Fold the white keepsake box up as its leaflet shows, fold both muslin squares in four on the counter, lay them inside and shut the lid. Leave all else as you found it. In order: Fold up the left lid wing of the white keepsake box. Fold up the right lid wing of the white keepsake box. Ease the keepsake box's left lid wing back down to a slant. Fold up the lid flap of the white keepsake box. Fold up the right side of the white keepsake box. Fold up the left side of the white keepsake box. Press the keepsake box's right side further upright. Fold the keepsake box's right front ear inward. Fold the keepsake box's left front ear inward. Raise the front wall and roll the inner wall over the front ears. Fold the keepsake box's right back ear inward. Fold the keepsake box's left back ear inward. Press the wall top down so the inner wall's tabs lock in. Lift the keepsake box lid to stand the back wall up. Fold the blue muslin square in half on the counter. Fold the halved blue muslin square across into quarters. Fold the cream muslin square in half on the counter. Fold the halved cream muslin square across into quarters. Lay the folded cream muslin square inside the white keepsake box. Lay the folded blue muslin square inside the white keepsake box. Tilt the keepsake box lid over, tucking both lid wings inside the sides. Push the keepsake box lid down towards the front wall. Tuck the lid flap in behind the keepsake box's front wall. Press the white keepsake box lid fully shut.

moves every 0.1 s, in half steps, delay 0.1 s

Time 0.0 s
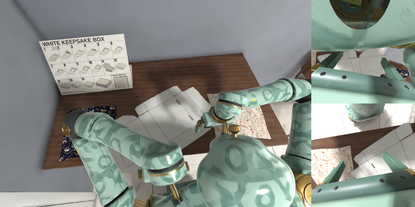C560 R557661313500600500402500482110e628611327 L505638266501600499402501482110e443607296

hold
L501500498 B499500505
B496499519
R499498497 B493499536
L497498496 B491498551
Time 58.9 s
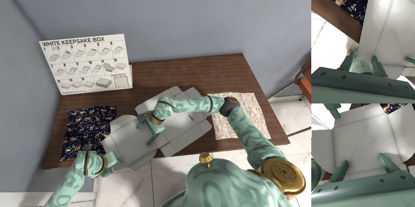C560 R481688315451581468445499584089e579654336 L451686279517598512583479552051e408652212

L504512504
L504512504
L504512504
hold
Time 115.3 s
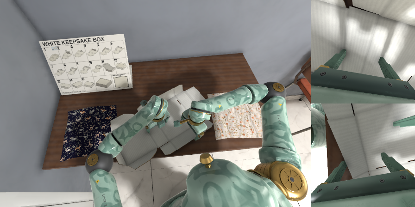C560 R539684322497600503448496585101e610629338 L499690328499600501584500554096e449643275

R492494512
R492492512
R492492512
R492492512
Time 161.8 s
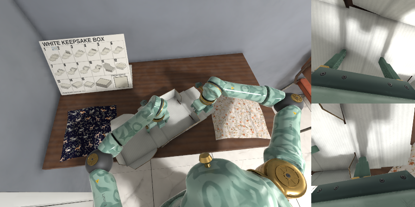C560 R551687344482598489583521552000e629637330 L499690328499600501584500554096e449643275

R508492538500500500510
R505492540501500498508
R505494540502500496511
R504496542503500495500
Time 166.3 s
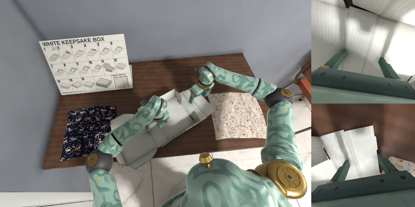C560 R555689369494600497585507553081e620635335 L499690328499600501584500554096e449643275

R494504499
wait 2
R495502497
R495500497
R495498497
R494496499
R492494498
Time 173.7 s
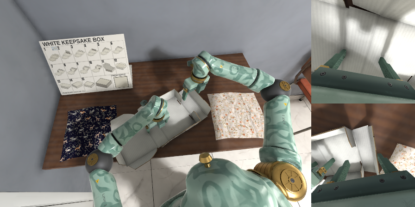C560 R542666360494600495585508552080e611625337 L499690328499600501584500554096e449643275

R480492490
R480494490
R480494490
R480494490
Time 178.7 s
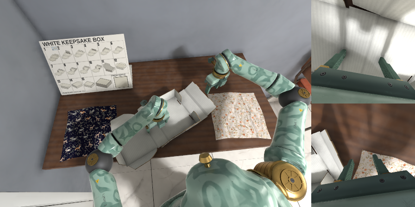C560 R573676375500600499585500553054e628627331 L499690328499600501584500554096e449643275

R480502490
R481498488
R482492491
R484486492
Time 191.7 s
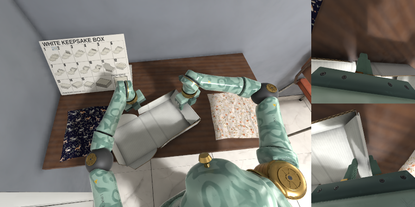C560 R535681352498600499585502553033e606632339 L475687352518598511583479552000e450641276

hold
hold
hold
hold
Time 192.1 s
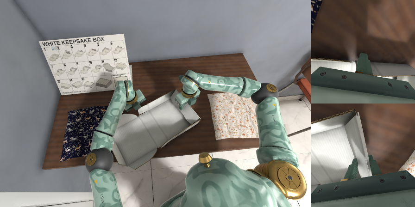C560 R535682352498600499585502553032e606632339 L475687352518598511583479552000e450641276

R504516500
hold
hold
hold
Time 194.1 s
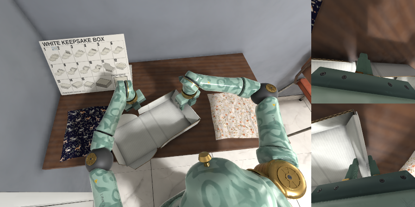C560 R535683352499600499585501553028e606633339 L475687352518598511583479552000e450641276

hold
hold
hold
hold
hold
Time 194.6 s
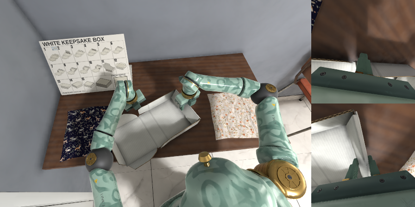C560 R535683352499600499585501553028e606633339 L475687352518598511583479552000e450641276

hold
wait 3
R504506502500500500505
hold
R505506503501500498504
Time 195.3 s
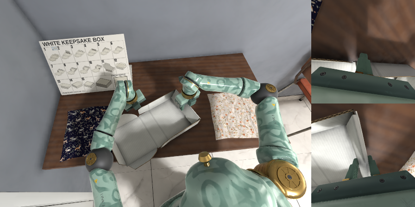C560 R536683352499600499585501553026e606633339 L474687352518598511583479552000e450641276

R505506503
R505506503501500498504
R507506504
R507506504501500498492
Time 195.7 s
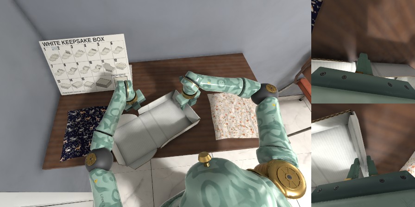C560 R536684353499600499585501553021e607633339 L474687352518598511583479552000e450641276

R507506504
R507506504
R507506504
R507506504501502498493
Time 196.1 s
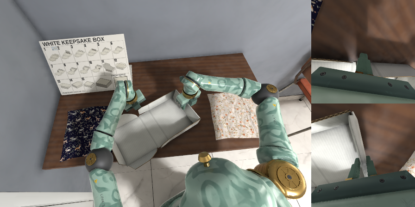C560 R537684353499600499585501553018e607633339 L474687352518598511583479552000e450641276

hold
R506504501501500498494
hold
R504502500500500500495
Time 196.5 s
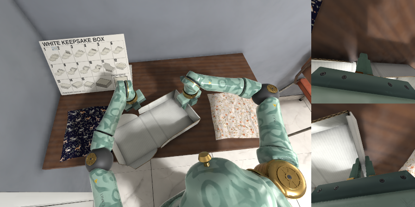C560 R537684353499600499585501553013e608633339 L474687352518598511583479552000e450641276

hold
R503502499501500498496
hold
R500502500500500500497
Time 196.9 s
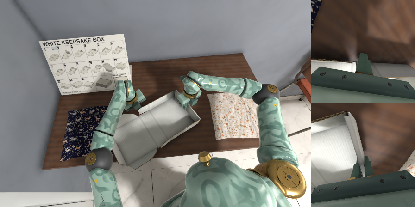C560 R538684354500600499585501553009e608633338 L475687353518598511583479552000e450641276

hold
hold
hold
hold
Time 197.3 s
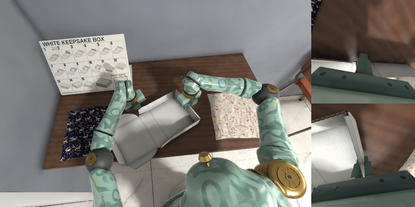C560 R538684354500600500585500553008e608633339 L475687352518598511583479552000e450641276

hold
hold
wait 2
R501502498498500499497
hold
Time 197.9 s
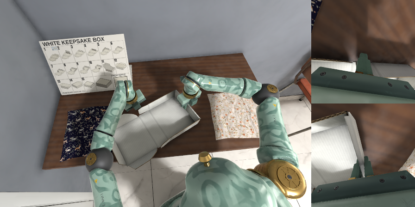C560 R537684354500600500585500553008e608633339 L475687352518598511583479552000e450641276

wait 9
R503504499
R503506499
R503510499
R503512499
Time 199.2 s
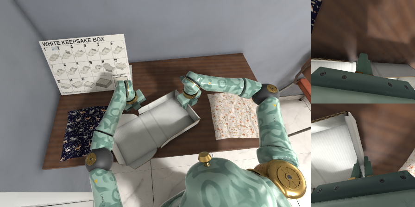C560 R537684354500600500585500553008e608633339 L474687352518598511583479552000e450641276

R503516499
R503518499
R503522499
R503524499
R503528499
R503530499
R503534499500500500505
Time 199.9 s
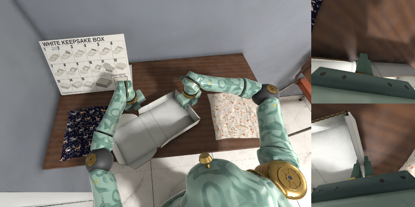C560 R537685354500600500585500553009e608633339 L475687352518598511583479552000e450641276

R503534499
R503532499
hold
R503518499498500499500
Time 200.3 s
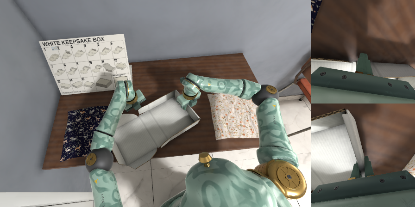C560 R537687354499600500585500553009e608635338 L475687352518598511583479552000e450641276

R503518499
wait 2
L502500496
L507500490
L510502485
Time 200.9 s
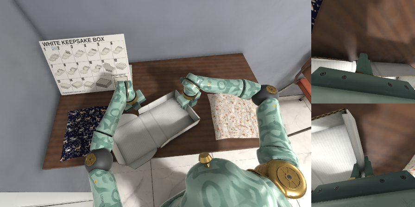C560 R537687354499600500585500553009e608635338 L475687352518598511583479552000e449641276

L512502479
L512500477
L512500475
L514500476
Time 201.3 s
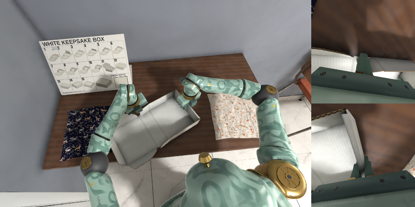C560 R537687354500600500585500553009e608635338 L477687347518598511583479552000e445643273

L516500477
L519500480
L521500484
L524500487
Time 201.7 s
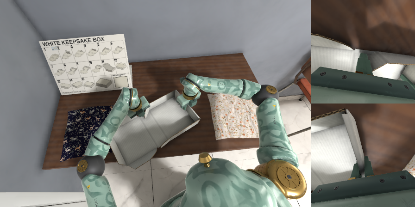C560 R537687354500600500585500553009e608635338 L481687343518598511583479552000e442644271

L525500490
L528502494
L529502496
L529500501
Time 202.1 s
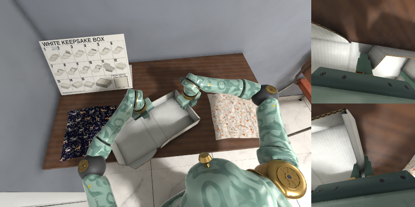C560 R537687354500600500585500553009e608635338 L486687341518598511583479552000e443645271

L529500505
L527500509
L526500511
L524500514
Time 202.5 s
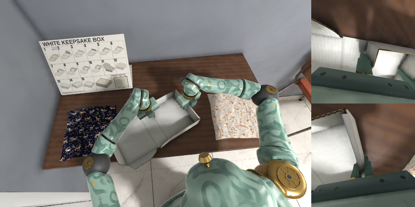C560 R537687354500600500585500553009e608635338 L492687342518598511583479552000e446645274

L523500516
L520500519
L518500522
L514500527
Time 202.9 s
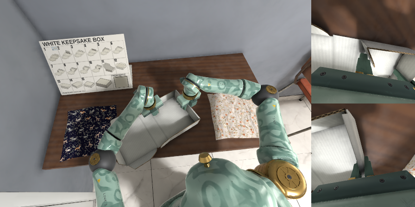C560 R537687354500600500585500553009e608635338 L496687345518598510583479552000e451644276

L509500527
L505500521
L504500515
L502500510
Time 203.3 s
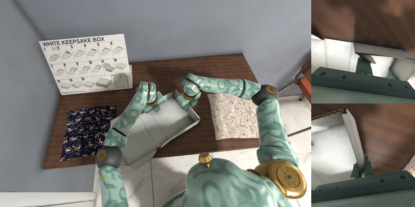C560 R537687354500600500585500553009e608635338 L498687350518598510583479552000e457642279

hold
hold
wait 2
L499502502
L498504504
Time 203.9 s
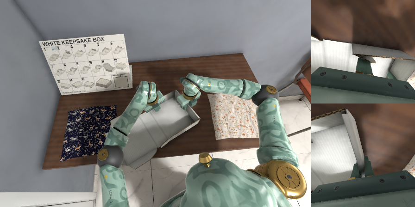C560 R537687354500600500585500553009e608635338 L498687350518598511583479552000e458642279

hold
hold
hold
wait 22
L497500492
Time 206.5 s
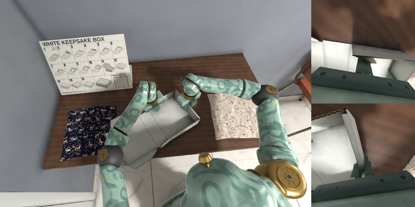C560 R537687354500600500585500553009e608635338 L498687351518598511583479552000e459642279

L494500481
L487502471
L478502467
L471502468
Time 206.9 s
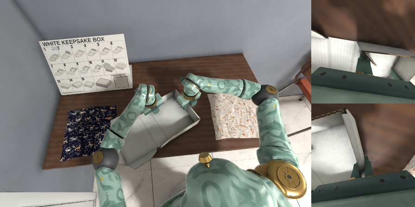C560 R537687354500600500585500553009e608635338 L496687346518598511583479552000e454643278

L464500473
L463500480
L466498483
L483494476
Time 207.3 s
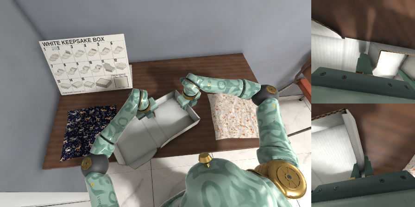C560 R537687354500600500585500553009e608635338 L489687341518598511583479552000e445645273

L498488468e478508485
L510486462
L512486461
L513486460
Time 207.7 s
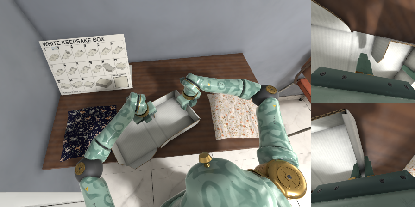C560 R537687354500600500585500553009e608635338 L489684334518598511583479551000e440646269

L512486461
L515482465
L516476468
L516472468
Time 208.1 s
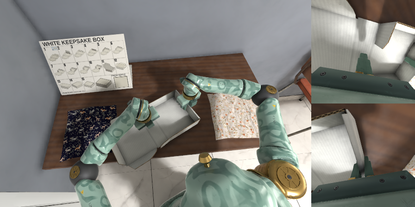C560 R537687354500600500585500553009e608635338 L492681326518598511583479552000e437646267

L515472470
L517474470
L517474470
L517474470
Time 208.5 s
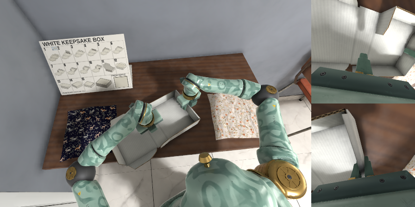C560 R537687354500600500585500553009e608635338 L496675319518598511583479552000e435643266

L518476469
L519482467
L520490465
L522496464
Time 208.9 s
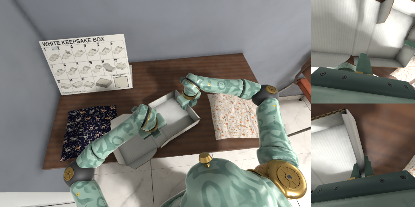C560 R537687354500600500585500553009e608635338 L499670312518598511583479552000e434641266

L525500463
L525500463
L523500462
L521502466
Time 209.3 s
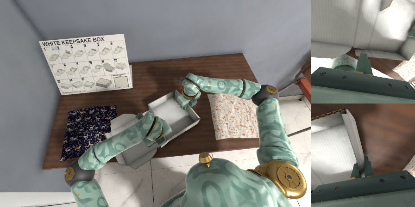C560 R537687354500600500585500553009e608635338 L505670304518598511583479552000e435642266

L520510470
L514522476
L510536485e504532497
L506542492500500500500e503536495
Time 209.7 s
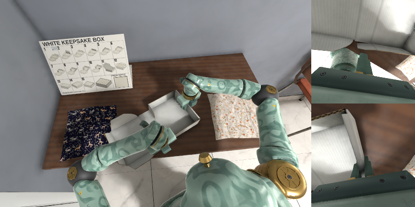C560 R537687354500600500585500553009e608635338 L508673298518598511583479552000e436644267

L504544496
L501544498
L500544500
L499536502
